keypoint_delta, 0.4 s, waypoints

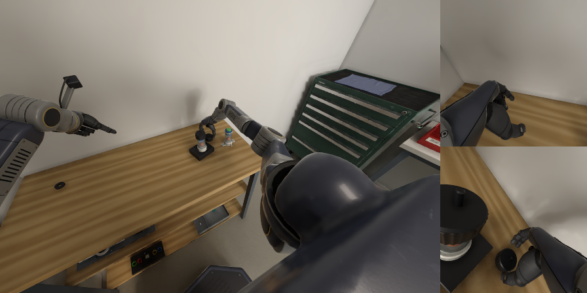R -72 563 689, 0 100 0, -85 0 52, 63, tips 15 8 125, 24 86 126, 6 86 126, -10 40 66, -22 39 60. L -419 329 435, 31 82 48, 86 -3 -51, 37, tips 15 -11 125, 15 -82 125, 7 -43 74, -10 -40 66, -21 -39 59. Base. Head -41 44. Camera 604, 0 70 72, 100 0 0

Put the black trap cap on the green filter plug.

R499518500493501504509501496t500504500i500496500m500495500r500500500l500500500 L500500500504499497496500502t500500500i500500500m500500500r500499499l500500500 B500500500
